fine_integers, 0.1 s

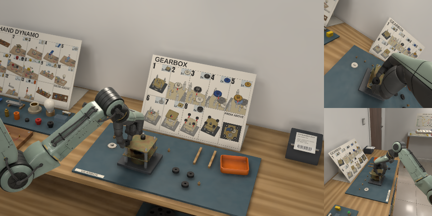R 489 -301 979, 2 1 -100, 96 -26 1, 14, tips 19 33 148, 20 80 150, 8 53 77, -13 51 68. Camera -777 -712 1944, 83 19 -53, 25 -97 4
48934,-30098,97862,24959,19028,262,1434,1878,3322,14756,2039,7996,15014,850,5336,7666,-1333,5108,6821

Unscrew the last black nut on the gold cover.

48937,-29999,97952,27521,14833,133,1575,1882,3218,14860,1963,8055,15015,850,5372,8293,-1336,5042,7350
